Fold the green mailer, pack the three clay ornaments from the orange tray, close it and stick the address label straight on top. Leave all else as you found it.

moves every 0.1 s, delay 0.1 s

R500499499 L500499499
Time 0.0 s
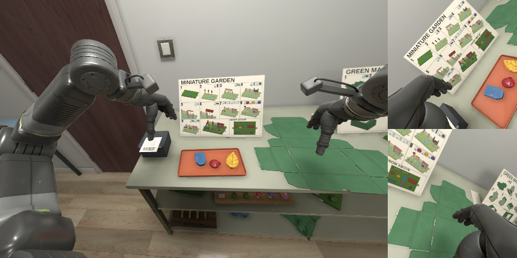C538 R576574317500600500547500588096t515488623i521606624m504606625r487607622l472604602e609560239 L465565333500600500453500412096t515512623i521394624m504394625r487393622l472396602e385555305 E528528

R500496498 L500496498
R500489497e500485495 L500489497e503497502
R500481497501500500500e499473491 L500481497501500500500e504491501
R500474497e497466489 L500476497e504485500
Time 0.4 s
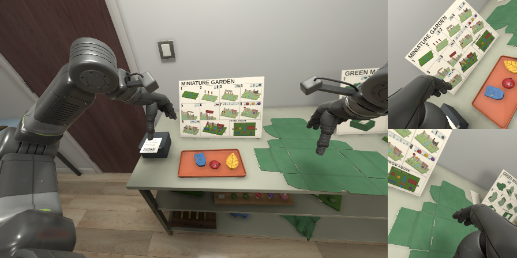C537 R577573319500600500547500588096t515488623i521606624m504606625r487607622l472604602e609558239 L466565334500600500453500412096t515512623i521394624m504394625r487393622l472396602e387557307 E527528

R500473498e496465491 L500473497501500500500e505482500
R501473499e495467493 L501473498e506482501
R501475499e495470494 L501474500e505482500
R500478499e495472494 L501477500e503481498
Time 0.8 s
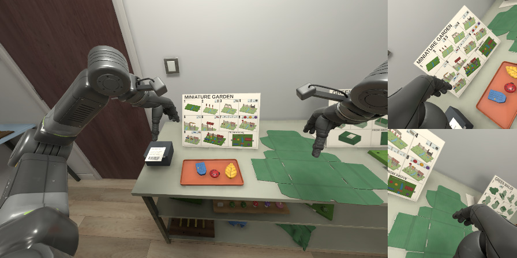C535 R581574325500600500547500588096t515488623i521606624m504606625r487607622l472604602e611556242 L470566341500600501453501412096t515512623i521394624m504394625r487393622l472396602e393562314 E528528

R500478499e496472494 L500477499e502480498
R500480499e496476495 L501479499e502483499
R501479499e496476496 L501479499e503483499
R501479499e496475496 L501479499e503483499
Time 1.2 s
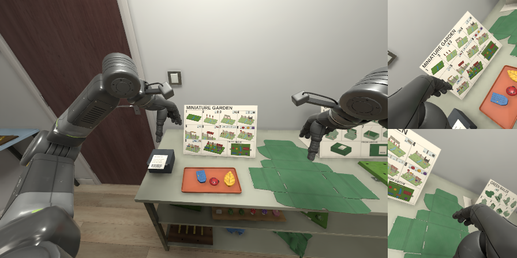C533 R584576330500600500547500588096t515488623i521606624m504606625r487607622l472604602e612556245 L472567346500600501453501412096t515512623i521394624m504394625r487393622l472396602e397564319 E528528

R501481499e497477496 L501481499e502484499
R501484499e497480497 L501484499e503487499
R501484499e497479497 L500483499499500500500e503487499
R501485500e497477496 L500484500e502485498
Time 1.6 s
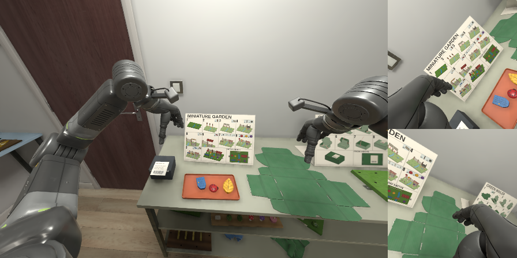C531 R586578334500600500547500588096t515488623i521606624m504606625r487607622l472604602e612556246 L475569350500600500453500412096t515512623i521394624m504394625r487393622l472396602e400568322 E528528

R501490499500500500500e498483497 L501490499e502491499
R501497499e499493499 L501496499e503499501
hold
hold
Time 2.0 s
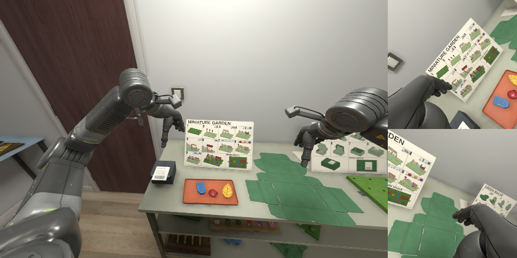C531 R587581335500600500547500588096t515488623i521606624m504606625r487607622l472604602e613556247 L476572352500600500452500412096t515512623i521394624m504394625r487393622l472396602e401570323 E528528

R500497498
hold
B500499500
B502495503
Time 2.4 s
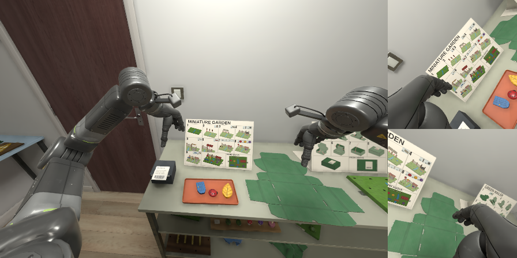C531 R587580335500600500547500588096t515488623i521606624m504606625r487607622l472604602e613555247 L475571352500600500452500412096t515512623i521394624m504394625r487393622l472396602e401570323 E528528

B504487507
B507478511
L505498498500500501500 B510470515
B513462519
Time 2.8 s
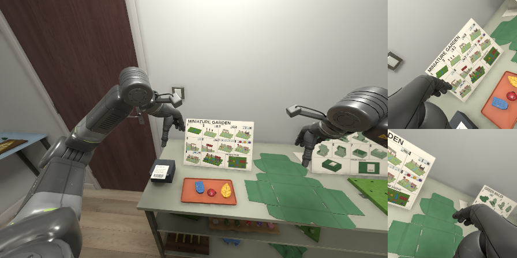C531 R588580335500600500547500588096t515488623i521606624m504606625r487607622l472604602e614556246 L476572351500600500452500412096t515512623i521394624m504394625r487393622l472396602e403570324 E528528

B515455523
B516449526
B518445529
B520440531
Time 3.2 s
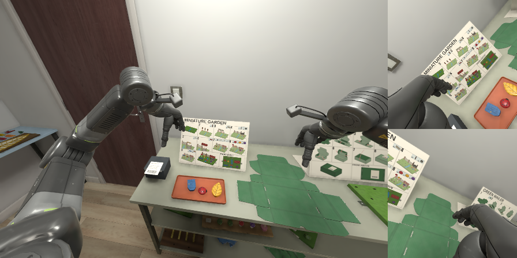C531 R587580335500600500547500588096t515488623i521606624m504606625r487607622l472604602e613556247 L476571352500600500453500412096t515512623i521394624m504394625r487393622l472396602e402570324 E528528

B522437533
B523435533
B523433534
B522433534
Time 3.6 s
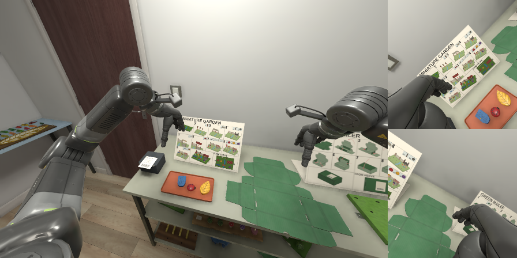C531 R587580335500600500547500588096t515488623i521606624m504606625r487607622l472604602e613556247 L476571352500600500453500412096t515512623i521394624m504394625r487393622l472396602e402570324 E528528

B522434534
B522436534
B521440532
B519443529
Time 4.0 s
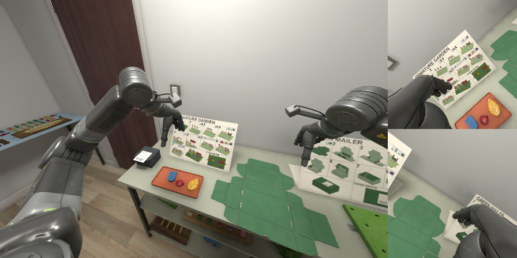C530 R587580335500600500547500588096t515488623i521606624m504606625r487607622l472604602e612555248 L475571352500600500453500412096t515512623i521394624m504394625r487393622l472396602e401570324 E527528

B517448526
B516454524
B513461520
B510468516
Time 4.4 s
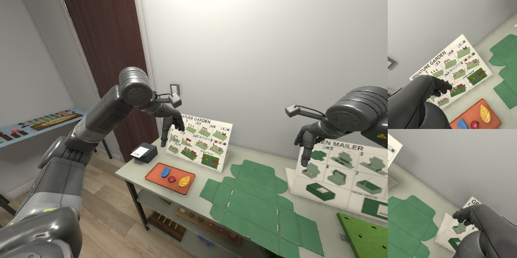C530 R587581335500600500547500588096t515488623i521606624m504606625r487607622l472604602e611555247 L475571352500600500453500412096t515512623i521394624m504394625r487393622l472396602e400570324 E527528

B508476512
B506484509
B502492504
hold
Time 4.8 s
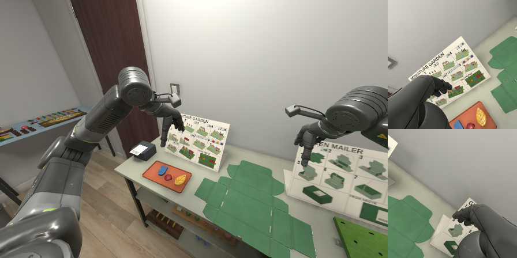C531 R586581335500600500547500588096t515488623i521606624m504606625r487607622l472604602e611555247 L475571352500600500453500412096t515512623i521394624m504394625r487393622l472396602e400570323 E527528

hold
hold
L501499499
hold
